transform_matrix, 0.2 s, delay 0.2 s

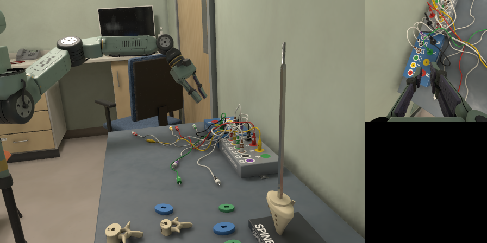R 861 191 914, 46 -38 -80, -88 -34 -34, 19. Base. Camera 608 -1082 1221, 13 94 -30, 99 -16 -6
matrix: 0.140 -0.879 0.456 0.861 -0.861 -0.336 -0.383 0.191 0.490 -0.339 -0.803 0.914; gripper: 0.019
base: 0.000 0.000 0.000

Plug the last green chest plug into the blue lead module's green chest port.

matrix: 0.121 -0.964 0.238 0.850 -0.951 -0.181 -0.252 0.227 0.286 -0.196 -0.938 0.892
